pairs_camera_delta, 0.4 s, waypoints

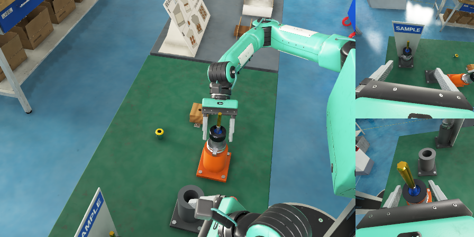R 128 60 1000, -7 100 -6, -99 -6 9, 70. L 11 214 596, -64 23 74, 43 -69 59, 110. Base. Camera 943, -2 -68 -73

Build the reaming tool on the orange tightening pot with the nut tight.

R: position x=+0 y=+0 z=+1 rotation rx=+0.1 ry=+0.0 rz=+0.1 grip=-30 | L: position x=+0 y=+0 z=+0 rotation rx=+0.0 ry=-0.1 rz=+0.1 | base forward=+0 left=+0 turn_left=+0.0
